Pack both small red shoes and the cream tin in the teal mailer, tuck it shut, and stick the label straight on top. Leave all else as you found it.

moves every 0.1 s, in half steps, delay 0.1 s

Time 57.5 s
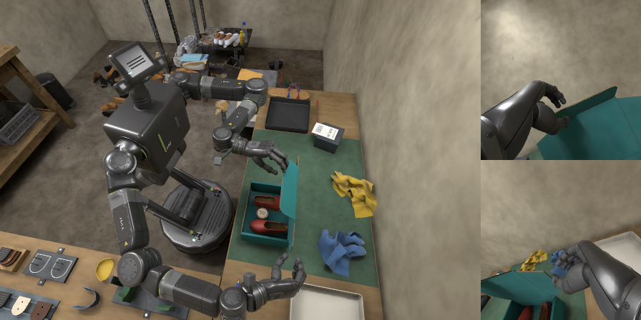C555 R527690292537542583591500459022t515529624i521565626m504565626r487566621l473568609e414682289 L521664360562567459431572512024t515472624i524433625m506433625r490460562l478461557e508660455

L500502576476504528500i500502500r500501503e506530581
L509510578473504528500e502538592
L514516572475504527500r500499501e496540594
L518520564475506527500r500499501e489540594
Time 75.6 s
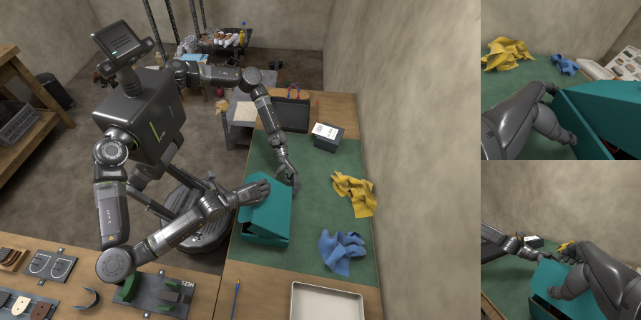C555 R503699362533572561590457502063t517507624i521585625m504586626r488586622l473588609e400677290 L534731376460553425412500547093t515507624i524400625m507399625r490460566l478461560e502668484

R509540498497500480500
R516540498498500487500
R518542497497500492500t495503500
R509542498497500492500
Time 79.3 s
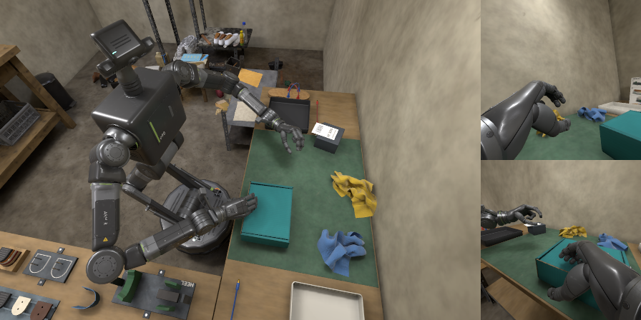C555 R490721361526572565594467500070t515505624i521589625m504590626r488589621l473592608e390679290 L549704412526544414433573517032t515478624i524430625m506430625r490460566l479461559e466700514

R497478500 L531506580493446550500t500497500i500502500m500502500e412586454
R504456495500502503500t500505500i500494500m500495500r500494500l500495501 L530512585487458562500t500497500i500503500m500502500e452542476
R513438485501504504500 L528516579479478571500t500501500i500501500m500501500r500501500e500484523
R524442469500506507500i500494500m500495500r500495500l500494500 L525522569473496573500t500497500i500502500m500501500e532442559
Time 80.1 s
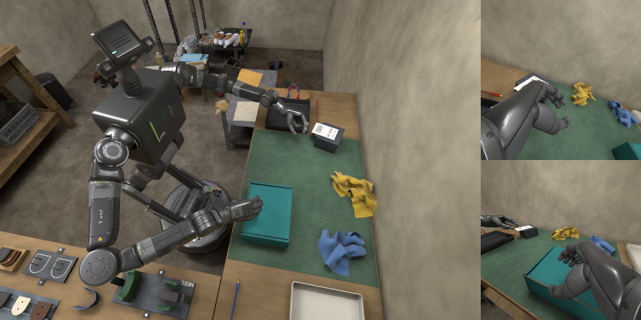C555 R498708349523574563597477492053t515512624i521579625m504581626r488579622l473582609e394671286 L559710441509546412401496488026t515473625i524433625m506432625r490460566l479461560e464694522

R550480424502514516500t500504500i500495500m500494500r500495500l500495500 L523510580512530509500e526484495
R555482420503516518500t500504500i500495500m500494500r500495500l500495500 L523508583524536479500
R557480416503516518500t500504500i500495500m500494500r500495500l500495500 L522504571529534453500
R557480416501516517500t500505500i500495500m500494500r500495500l500495500e546484505 L514502548525524433500
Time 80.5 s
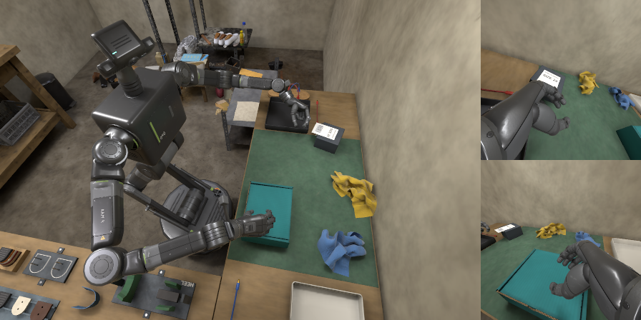C555 R509705333520575563598490481042t515516624i521573625m504574626r488572622l473575609e401669287 L563713458491556417400497509026t515474624i524433625m506432625r490460566l479461560e468692521

R548482428501514514500t500505500i500495500m500494500r500495500l500495500 L506500528519514423500
R533486447501510512500t500505500i500495500m500494500r500495500l500495500 L504500522517512419500
R519492468500506507500t500505500i500495500m500494500r500495500l500495500 L504500522515512421500
Rt500505500i500495500m500494500r500495500l500495500 L506500521515510424500
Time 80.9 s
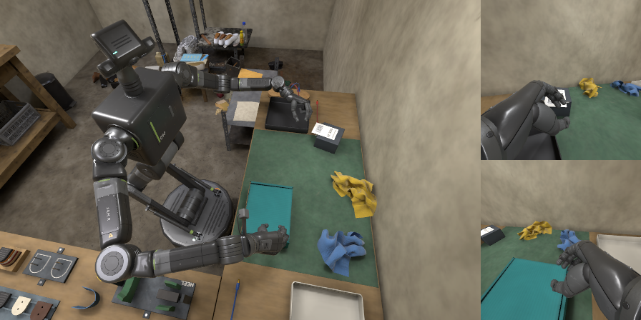C555 R518702319518576562596500473029t515522624i521566625m504566626r488566622l473569609e408667288 L566714464515565426414546523026t515474624i524433625m506432625r490460566l479461560e462702515

R500498497t500505500i500495500m500494500r500495500l500495500 L505502519512508433500
Rt500505500i500495500m500494500r500495500l500495500 L504500515511508449500
R497498500t500505500i500495500m500494500r500495500l500495500 L503500508506506468500
Rt500505500i500495500r500496500l500495500 L501498502502502486500
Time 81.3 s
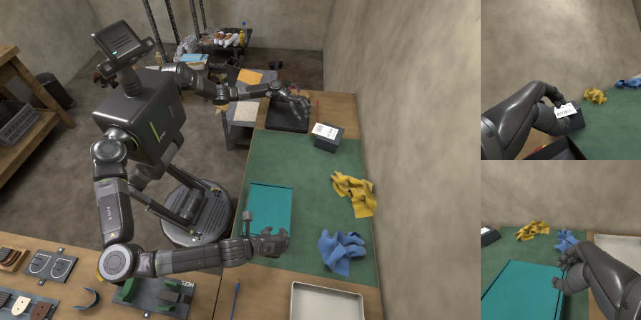C555 R519702318518577562596500472016t515528625i521560625m504559626r488560622l473562609e409666288 L568714468537560429442575532026t515474624i524433625m506432625r490460566l479461560e462708506

Rt500506500
Rt500506500
Rt500506500
Rt500504499i500497499m500499499
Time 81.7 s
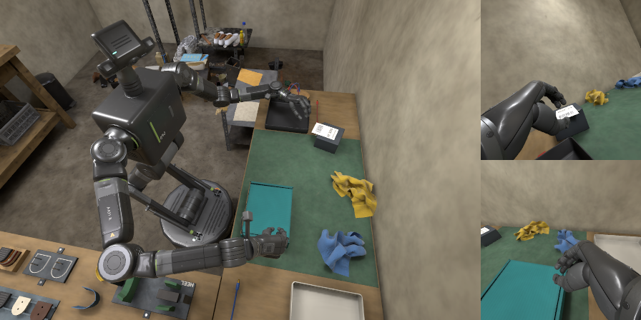C555 R519702318518577562596500472006t515535625i521556625m504555626r488557622l473558609e409666288 L568714468539558429444577532026t515474624i524433625m506432625r490460566l479461560e462708506

Rt500502500i499500500m500500499
Ri500501500m500501500 L500500500
L508506494
L521516484
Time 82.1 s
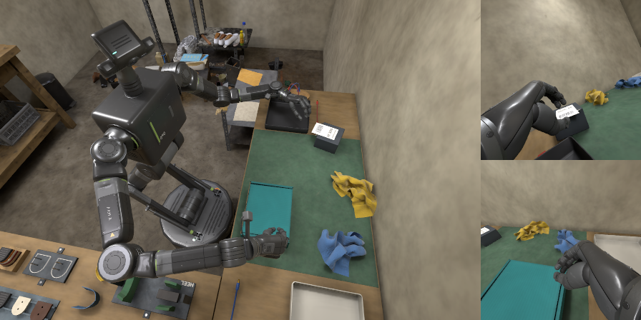C555 R519702318518577562596500472003t515538625i521556625m504556625r488557622l473558609e409666288 L569715468539558429444576532026t515474624i524433625m506432625r490460566l479461560e463708505

L535530473
L546538465
L551532464502500499500
L547520469t500497500i500503500m500502500
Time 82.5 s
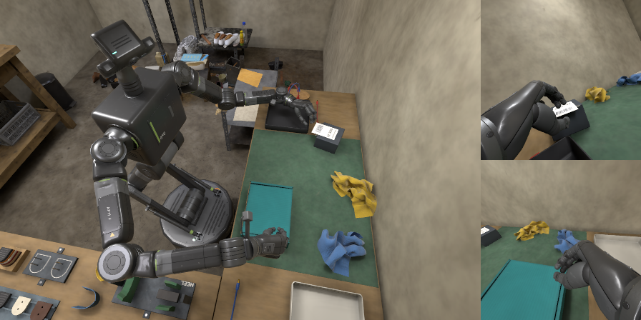C555 R519702318518577562596500472003t515538625i521556625m504556625r488557622l473558609e409666288 L578722461539558429444577532026t515474624i524433625m506432625r490460566l479461560e473706497

L536508478t500495500i500505500m500504500
L523502485t500495500i500505500m500504500
L512498493m500504500
Lt500497499i500502499m500501499
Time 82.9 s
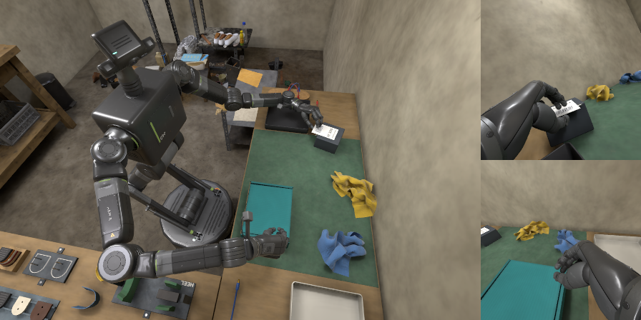C555 R519702318518577562596500472003t515538625i521556625m504556625r488557622l473558609e408666288 L584723458539559429445577533016t515469624i524438625m506437625r490460566l479461560e480701492

Lt500499500i500501500m500501500
Lt500498499i500501500
Lt500494499i500503500m500503500r500499498l500500498
L499498498t500497500i500504500m500503500r500499500l500501500
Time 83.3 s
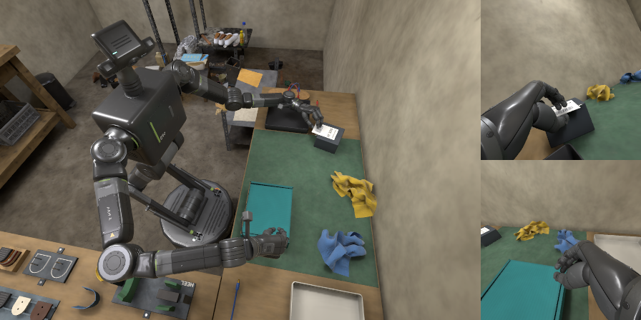C555 R519702318518577562596500472003t515538625i521556625m504556625r488557622l473558609e408666288 L584723458539559429445577533011t515465623i524440625m506438625r490460566l479461559e480701492

Li500504500m500504500l500500501
Lt500499501i500504500m500504501r500500501l500500501
Lt500498500i500505500m500504500
Lt500497500i500505500m499500500
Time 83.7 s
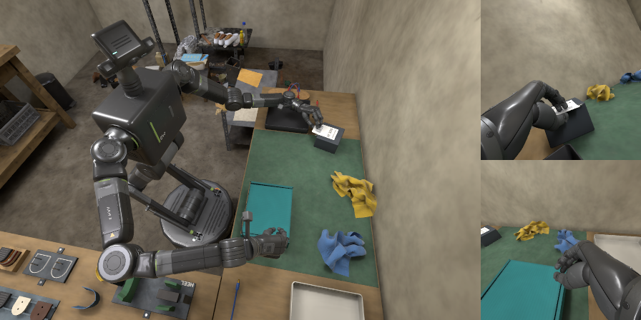C555 R519702318518577562596500472003t515538625i521556625m504556625r488557622l473558609e408666288 L584723458539559429445577533005t515464624i524445625m507442626r490459566l479461560e480701492

L498498501t500496500i500505500m500499500
Lt500499500i500502500m500501500
Lt500497499i499502499m500504499r500500499
Lt501492497i499504498m500506498r500500497l500500498
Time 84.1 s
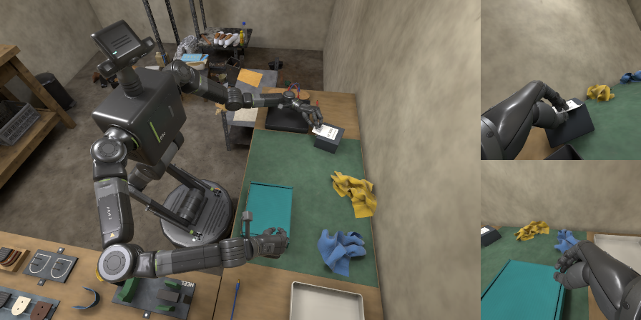C555 R519702318518577562596500472003t515538625i521556625m504556625r488557622l473558609e409666288 L584723458539559429445577533003t515463625i524448626m506442626r490459566l479461560e480701492

Lt501489496i498505497m500506497
Lr500500497l501500497
Li498507497m499507497r500500497
L500500500i499507498l501499498
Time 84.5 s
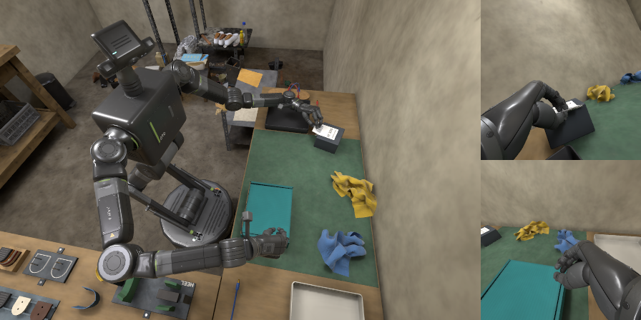C555 R519702318518577562596500472003t515538625i521556625m504556625r488557622l473558609e408666288 L584723458539558429445577532000t516459623i523447625m507443625r490460562l479461556e480701492

Lr500500497l500500498
Ll500500498
Lm500505498r500500497l500500498
hold
Lr499499498l500499498
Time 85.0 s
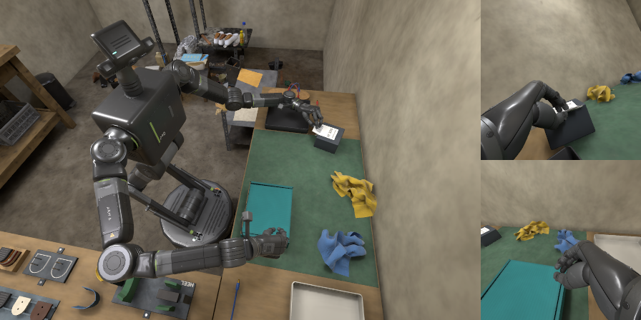C555 R519702318518577562596500472003t515538625i521556625m504556625r488557622l473558609e409666288 L585723458539558429445577532000t516460623i524448625m506444625r491460558l479460553e480701491

Le500494510
Le499490518
Lr500499499l500499499e500488523
Le501490524
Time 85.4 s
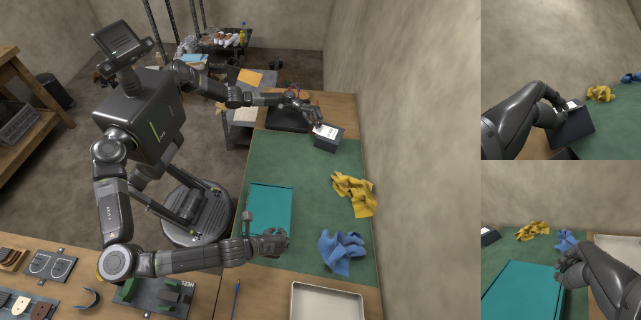C555 R519702318518577562596500472003t515538625i521556625m504556625r488557622l473558609e409666288 L585723458539558429445577532000t516460623i524448625m507444625r490459557l478459552e480699494

Le501488524
Lr500499499e503486523
L500496500
L502488499
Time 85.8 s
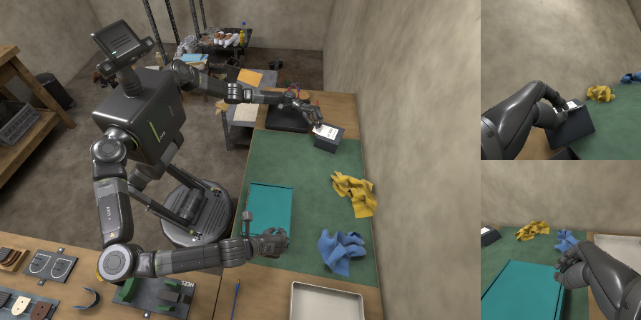C555 R519702318518577562596500472003t515538625i521556625m504556625r488557622l473558609e409666288 L585722458539558429445577532000t516460623i524448625m507445625r490458556l478458551e480697499

L503474498
L505464496
L502446499
L496428501
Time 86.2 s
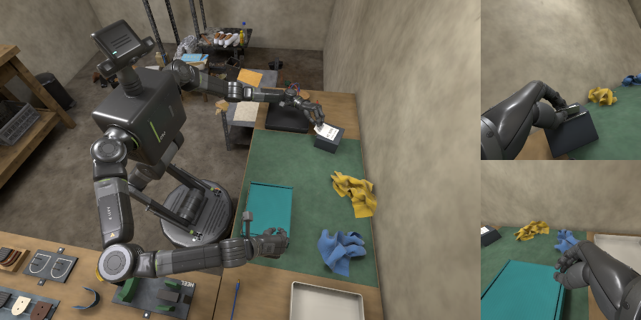C555 R519702318518577562596500472003t515538625i521556625m504556625r488557622l473558609e408666288 L586716457539559429444576533000t515459623i524449625m506446624r490458556l478458551e480696501

L484410505
L469402506
L454422482499498498500e462488562
L442456444499496498500
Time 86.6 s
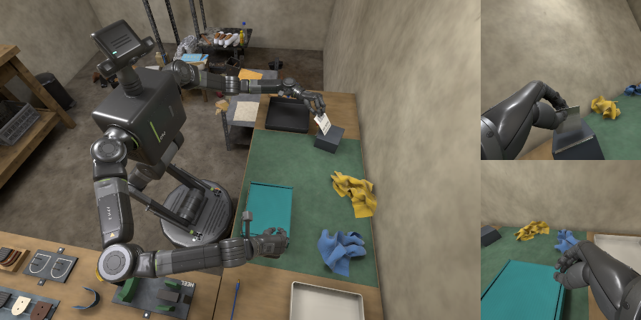C555 R519702318518577562596500472003t515538625i521556625m504556625r488557622l473558609e408666288 L581698457540559430445577532000t515459623i524449625m506446624r490458556l478458551e474693513

L437486414499494498500
L437496404499492496500
L437500404498492494500
L439500403499494496500
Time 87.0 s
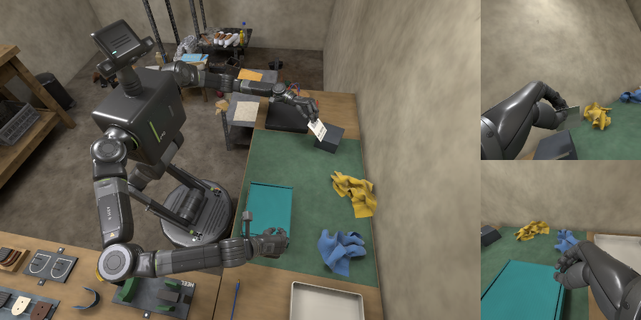C555 R519702318518577562596500472003t515538625i521556625m504556625r488557622l473558609e409666288 L568697438545558432444578529000t515459623i524449625m506446624r490458556l478458551e468695517

L439498403499494496500
L439498403499494496500i498506498m500502500e540436520
L440500408499492496500e544450502
L441504409500490497500
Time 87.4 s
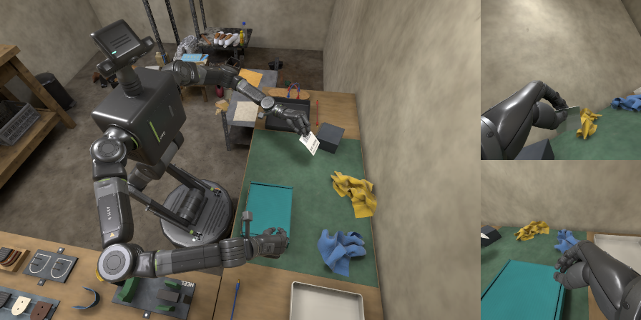C555 R519702318518577562596500472003t515538625i521556625m504556625r488557622l473558609e409666288 L556697418550556433446580526000t515459623i523449625m507446625r490458556l478458551e474685520

L438506409500492497500
L439504406500494497500
L437502404499494496500
L439502406499492496500
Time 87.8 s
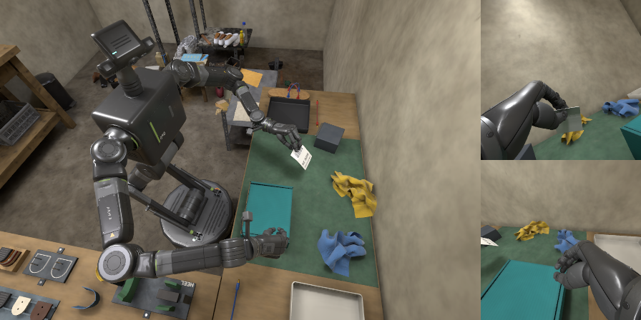C555 R519702318518577562596500472003t515538625i521556625m504556625r488556622l473558609e409666288 L544698399555554436446581523000t515459623i523449625m507446625r490458556l478458551e480688510

L439502406499492496500
L440502408500492497500
L440500408500492497500i499506497m499503498
L440500408499492496500
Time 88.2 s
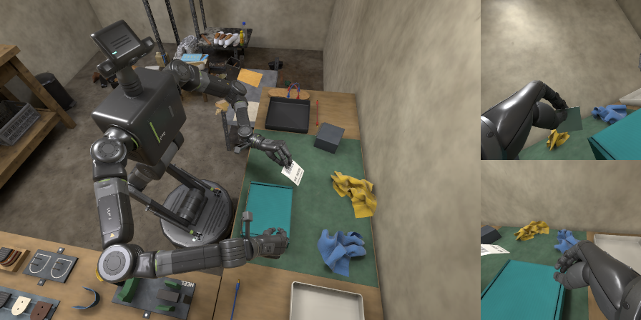C555 R519702318518577562596500472003t515538625i521556625m504556625r488557622l473558609e409666288 L532699380560553440447582520000t515459623i523450625m506446625r490458556l478458551e483698492

L440502408499494496500
L439504406500494497500
L442502411499492498500
L443502415498492497500
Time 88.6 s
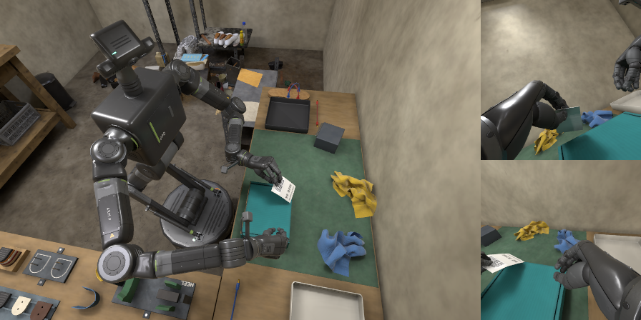C555 R519702318518577562596500472003t515538625i521556625m504556625r488557622l473558609e409666288 L520700360564551443448584517000t515459623i524450625m506446625r490458556l478458551e480706471

L454500432499494496500
L465498451500496497500
L481498475
hold
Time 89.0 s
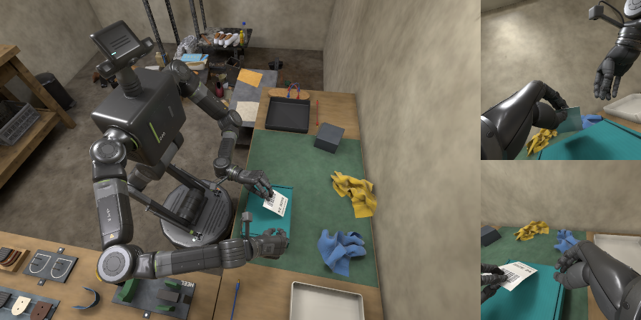C555 R519702318518577562596500472003t515538625i521556625m504556625r488557622l473558609e409666288 L513700348567550445449585515000t515459623i524450625m506446625r490458556l478458551e475709458

hold
L500498503
hold
hold
hold
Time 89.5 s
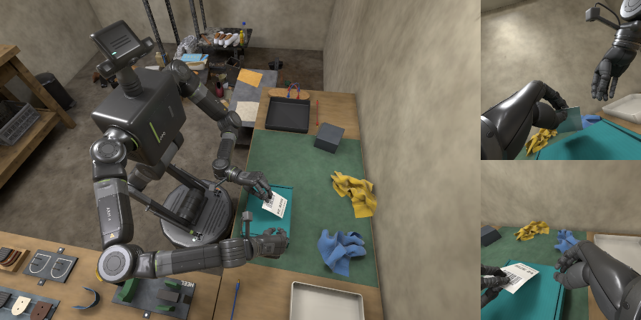C555 R519702318518577562596500472003t515538625i521556625m504556625r488557622l473558609e409666288 L513700348567550445449585515000t515459623i524450625m506446625r490458556l478458551e475709457

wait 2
L501498504
L501496504
L499496506
hold
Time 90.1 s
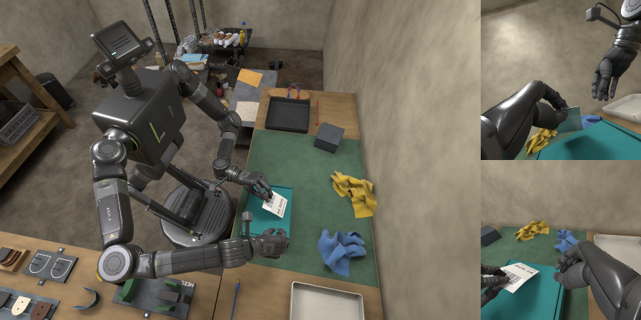C555 R519702318518577562596500472003t515538625i521556625m504556625r488557622l473558609e409666288 L513700349567550445449585515000t515459623i524450625m506446625r490458556l478458551e475709458

hold
hold
R500500510 L497500502496496501500
R503502520 L495502504490492503500
R504504532 L492502503484486505500
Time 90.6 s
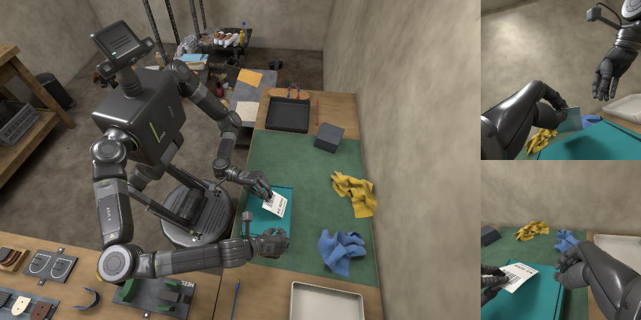C555 R519702319518577562596500472003t515538625i521556625m504556625r488557622l473558609e409667288 L513700349567549445448585512000t515459623i524450625m506446625r490458556l478458551e474710457

R506504538 L491504502479484506500
R509508548 L490506503476482505500
R510510556 L491510504479482506500
R512512562 L488520504485488504500
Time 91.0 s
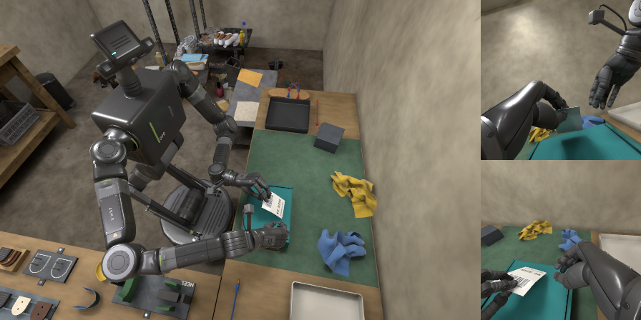C555 R521704327518577562596500472003t515538625i521556625m504556625r488556622l473558609e412668290 L511702349572544446444583494000t515459623i524450625m506446625r490458556l478458551e467713452

R510514560 L486530505
R509518561 L484534505e490506500
R508522560 L482532506e491506502
R505524556 L479530506e488506501
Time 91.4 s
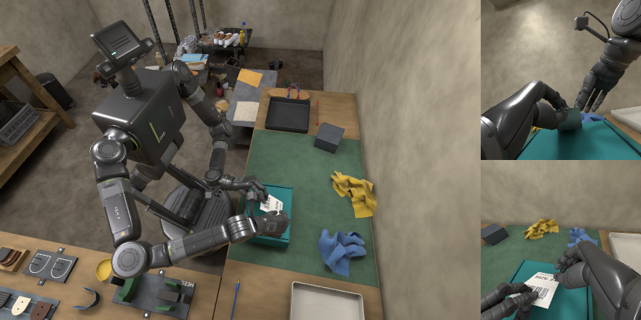C555 R523708339518577562596500472003t515538625i521556625m504556625r488556622l473558609e417671292 L509708350573543447444582488000t515459623i524450625m506446625r490458556l478458551e464715452

R505524549 L479530506
R503522540 L481528505
R501522532 L485524504
R499518518 L492512503
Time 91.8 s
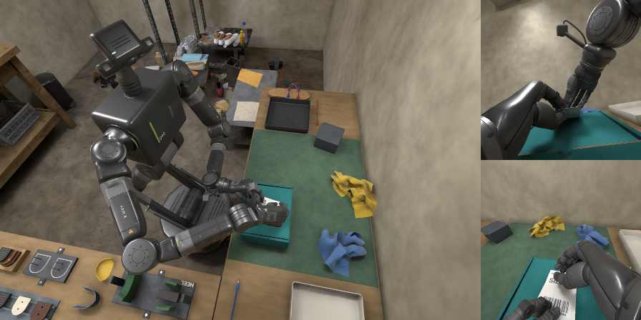C555 R524713348518577562596500472003t515538625i521556625m504556625r488556622l473558609e420674295 L505714350573543447444582488000t515459623i524450625m506446625r490458556l478458551e461716452

R498516511 L497504502
R498514504
R498512504e503498500
R500506503
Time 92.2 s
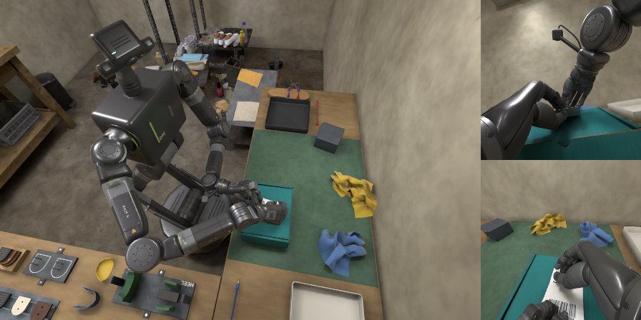C555 R524717350518576562596500472003t515538625i521556625m504556625r488556622l473558609e420675296 L504716350573543447444582488000t515459623i524450625m506446625r490458556l478458551e461717452

R498506504 Lt500494498i498505498m500502499
Lt500498500i499502500m500501500
Rl499501500 Lt500501500i500499500m500499500
R497506502r499502501 Lt500501500i501499500
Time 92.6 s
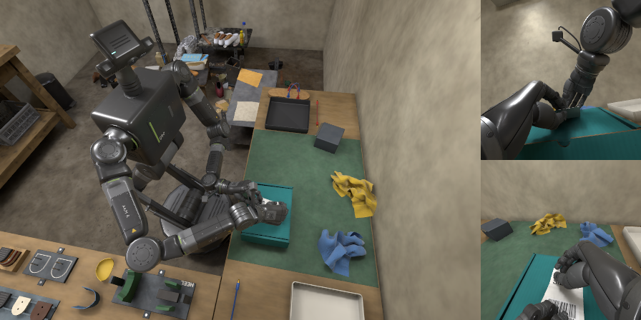C555 R524717350519577562596499472003t515538625i521556625m504556625r488555621l473558609e420675296 L504715350573543447444582488000t515460624i523449625m506445625r490458556l478458551e461717452

Lt500502500i501498500m500498500
Lt500503500i500497500m500497500
Lt500507500i500492500m500494500r500501501l500501501
Lt500510500i500490500m500493500r500503503l500501504
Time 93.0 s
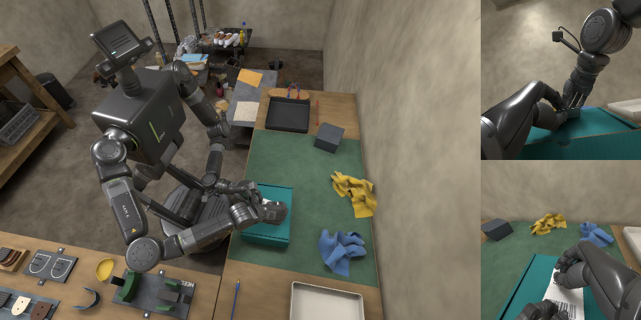C555 R524717350519577562596499472003t515538625i521556625m504556625r488555621l473558609e420675296 L504715350573543447444582488003t515462623i524446625m506443625r490458556l478459551e461717452

Rr499503501 Lt501511500r500502506l500501503
Lt501509501i500495500l501501506
Rl499501501 Lt502506501r500500503l501501504
Lr500500502l501501504
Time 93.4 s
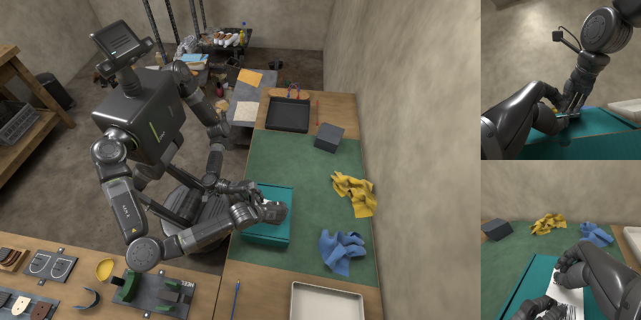C555 R524717350518577562596499472003t515538625i521556625m504556625r487556621l473558609e420675296 L504715351573543447444582488022t513474624i524437625m506436625r490460562l478460557e461717452

Rr500503502 Lt503502501r500500502
Lt502500500r500500502
Rr500504502 Lt502499500r500500502
Rl498501500 Lt502498500r500500502
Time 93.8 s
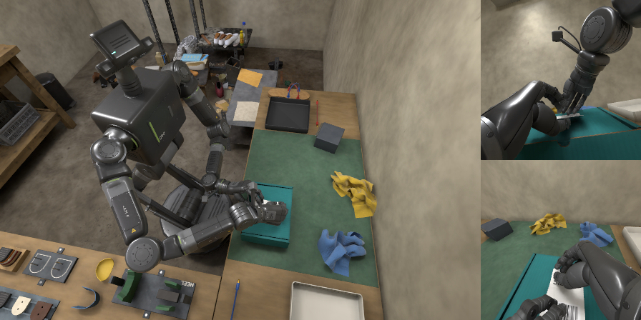C555 R524717350519577561596499472003t515538625i521556625m504556625r488555621l474558610e420675296 L504715350573543447444582488024t515476624i524436625m506436625r490460564l479461559e461717452

Rr499504502 Lt501498500
L494498505504502502500t501498500i500498500m500498500
Rr499505502l497500500 L484496505511508502500t500498500
L472494509518516504500t500497500
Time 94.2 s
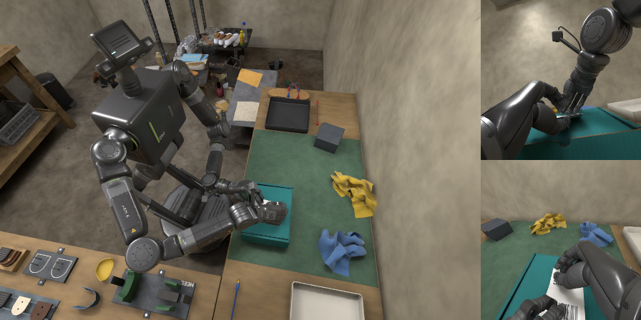C555 R524717350518577562596499472003t515538625i521556625m504556625r488555621l473558609e420675296 L504716351572544447443582491023t516474625i524435625m506435625r490460566l479461559e461717454

R498506504 L461492512525522506500
L474494532525522513500e523496553
L504496562518514524500e530492570
Rr499504502 L534498585510504530500t499500500e529488581
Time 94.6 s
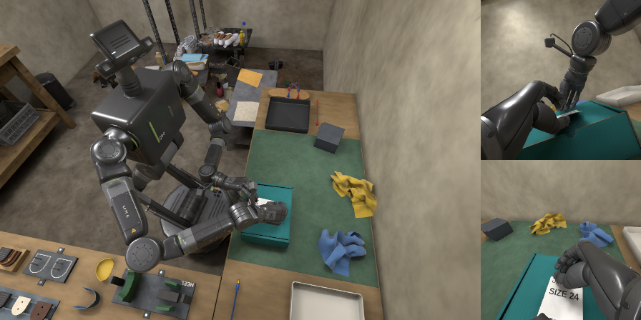C555 R524717350519577561596499472003t515538625i521556625m504556625r488557622l472558609e420675296 L498715355561558446438577512022t516471625i524434625m506434625r490460566l479461559e465716464

L546498590505500534500e525484582
L545504579503498530500e520482570
L534512555501498522500
L521518531501498512500
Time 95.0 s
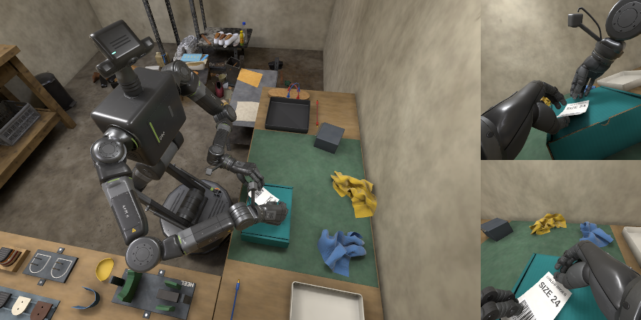C555 R524717350519577561596499472003t515538625i521556625m504556625r487557622l472558609e420675295 L506716371547571448423562515022t515471625i524434625m506434625r490460566l479461559e470713479

L512520513t500501500
R488508501 L507516502
R472508499
R456510498l501500500
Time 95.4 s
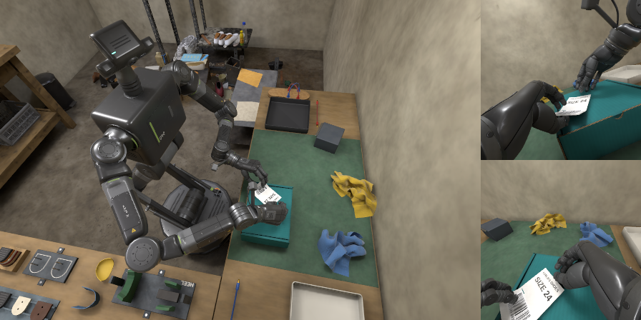C555 R523717350519577561596498473003t515538625i521556625m504556625r487560623l471559609e418675295 L508719374545573448421559514019t516468624i524434625m506434625r490460566l479461559e469713481

R443512501r499499500 Lt498505501
R438512504r499497499
R436514508501498504500r500496499 Lt497506501
R441512515r500495499 Lt497507501
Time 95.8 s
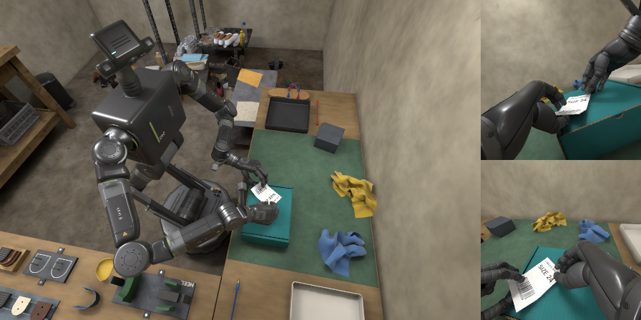C555 R512717351519577561596498473003t515538625i521556625m504556625r487561623l472559609e409675291 L508719374545573448421559514019t517468624i524434625m506434625r490460566l479461559e469713481

R444512522r500495499 Lt497508501
R460510533 Lt496508501
R485510546r500497499 Lt496509501
R512508546
